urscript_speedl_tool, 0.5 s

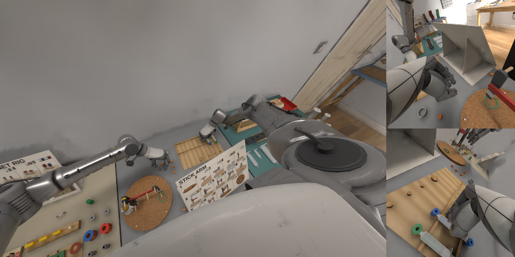R 94 829 526, 0 100 0, -85 0 -53, 0, tips 23 48 87, 19 51 134, 6 47 81, -11 43 71. L -168 689 259, 9 95 -30, -96 0 -28, 10, tips 16 -37 134, 25 -64 135, 7 -64 135, -11 -65 131. Base. Head -24 52. Camera 851, 0 79 61, 100 0 0

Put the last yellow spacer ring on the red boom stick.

speedl(in_tool([-0.008, 0.021, 0.001, 0.00, 0.00, 0.00]), a=5) # right
rq_move(255) # right
set_thumb([0.000, 0.000, 0.000]) # right
set_index([0.000, 0.000, 0.000]) # right
set_middle([0.000, 0.000, 0.000]) # right
set_ring([0.000, 0.000, 0.000]) # right
speedl(in_tool([0.000, 0.000, 0.000, 0.00, 0.00, 0.00]), a=5) # left
rq_move(229) # left
set_thumb([0.000, 0.000, 0.000]) # left
set_index([0.000, 0.000, 0.000]) # left
set_middle([0.000, 0.000, 0.000]) # left
set_ring([0.000, 0.000, 0.000]) # left
set_base([0.000, 0.000, 0.000])
set_head([0.00, 0.00])
